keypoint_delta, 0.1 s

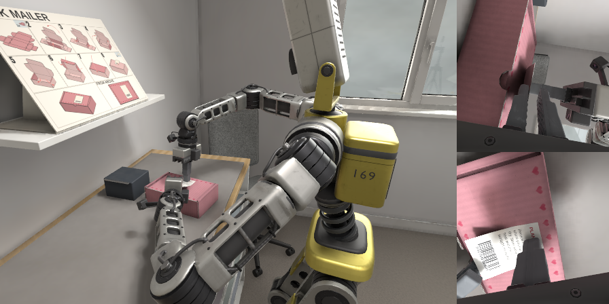R -146 453 886, -5 99 -9, 42 11 90, 0. L -166 441 806, -7 17 98, 8 -98 18, 13. Base. Camera 543, 0 37 93, 100 -1 0

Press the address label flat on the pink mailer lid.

R497500496500501496511501518 L501490466 B500500500
